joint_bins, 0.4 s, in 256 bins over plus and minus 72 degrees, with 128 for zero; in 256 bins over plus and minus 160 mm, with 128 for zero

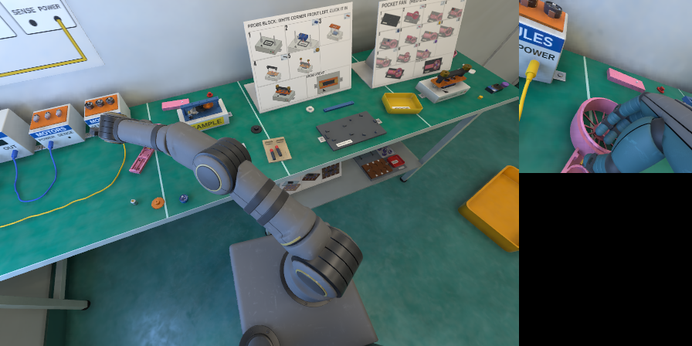R joints -36 62 22 45 -59 59 99, 572 400 38, 12 23 -97, 90 -44 0, 23, tips 13 21 104, 18 57 105, 3 57 105. Torso joints 444. Base. Camera 7 144 602, 52 -13 -84, -23 -97 0

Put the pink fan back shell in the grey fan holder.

128 129 127 129 128 127 129 73 128 128 128 128 128 128 128 128 128 128 128 128 128
